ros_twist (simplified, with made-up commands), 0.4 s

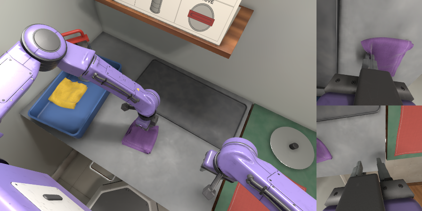R 398 -200 163, 0 0 -100, 10 -99 0, 44. L 448 97 16, -8 -1 -100, -99 -13 8, 3. Base. Camera 219 -79 798, 40 22 -89, 55 -84 4

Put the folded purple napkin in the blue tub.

right_twist: {linear: {x: 0.000, y: 0.000, z: 0.000}, angular: {x: 0.00, y: 0.00, z: 0.00}}
right_gripper: {position: 0.044}
left_twist: {linear: {x: -0.014, y: 0.001, z: 0.038}, angular: {x: 0.01, y: -0.09, z: -0.02}}
left_gripper: {position: 0.000}
cmd_vel: {linear: {x: 0.000, y: 0.000}, angular: {z: 0.000}}
